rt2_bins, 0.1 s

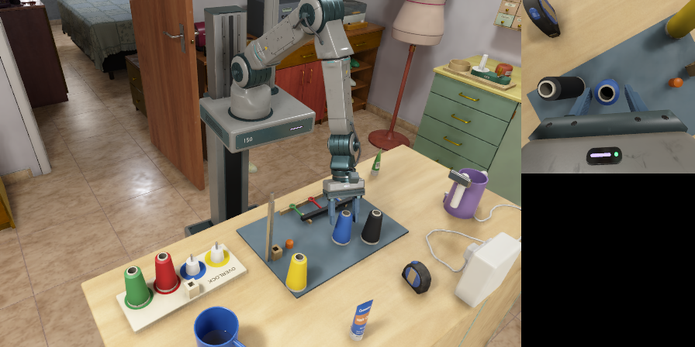R 582 40 84, 39 -12 -91, -29 -96 0, 61. Base. Camera 1194 -601 839, -71 41 -58, 48 88 3

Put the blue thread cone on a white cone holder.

0 128 128 128 127 127 128 114 128 128 128
